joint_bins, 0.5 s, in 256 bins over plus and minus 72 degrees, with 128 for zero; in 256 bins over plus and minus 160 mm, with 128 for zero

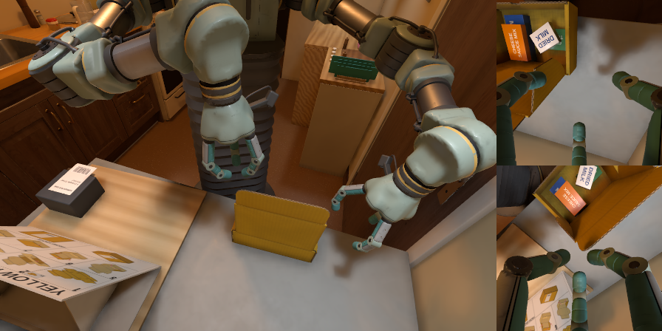R joints 77 19 -66 94 123 -129 123, 528 -46 318, 7 12 -99, 99 -13 5, 25, tips 0 -21 146, 17 10 146, -17 10 146. L joints 78 25 -84 51 -117 102 89, 621 206 199, -10 -21 -97, -12 97 -20, 87, tips 0 52 146, 45 -26 146, -44 -26 147. Torso joints 485. Base. Camera 838 -88 649, -68 14 -72, 18 98 3

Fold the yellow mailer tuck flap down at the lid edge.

136 98 124 75 122 128 134 36 128 127 129 129 128 129 127 128 129 125 131 128 131 131 124 108 189 128 137 128 134 124 128 121 124 128 128 128 128 128
